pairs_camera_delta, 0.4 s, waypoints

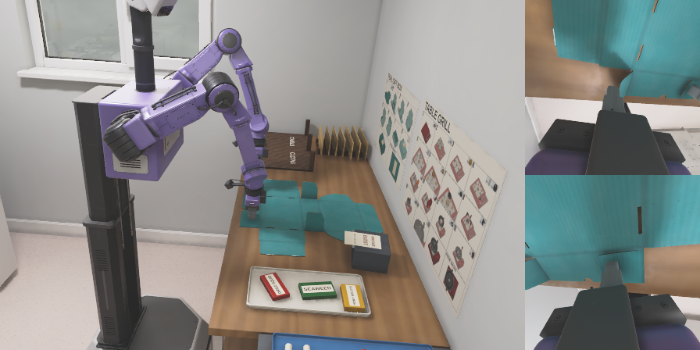R -38 148 1565, -5 76 65, -4 65 -76, 0. L -29 -2 1766, -6 96 27, -1 27 -96, 0. Base. Camera 835, 6 -90 -43

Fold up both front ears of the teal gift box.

R: position x=+0 y=+6 z=+3 rotation rx=+0.2 ry=-0.1 rz=+0.3 grip=+1 | L: position x=-1 y=+43 z=-63 rotation rx=-2.6 ry=+0.2 rz=+0.3 grip=+1 | base forward=+0 left=+0 turn_left=+0.0
